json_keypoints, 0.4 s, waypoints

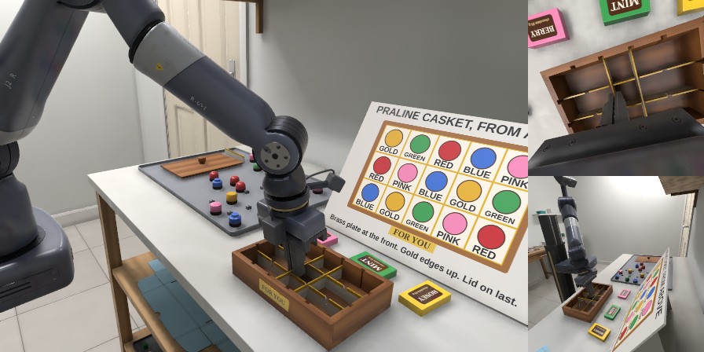R 418 -405 35, 18 -2 -98, -8 -100 0, 1. Base. Camera 9 -754 393, 65 68 -34, 72 -69 1
{"arm": {"points": [396.6, -403.3, 153.2, 419.2, -394.7, 35.2, 417.5, -415.6, 35.2]}, "base": [0.0, 0.0, 0.000]}

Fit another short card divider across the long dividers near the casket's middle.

{"arm": {"points": [396.5, -403.0, 152.5, 419.5, -388.9, 34.5, 416.9, -420.7, 34.5]}, "base": [0.1, 0.2, 0.000]}
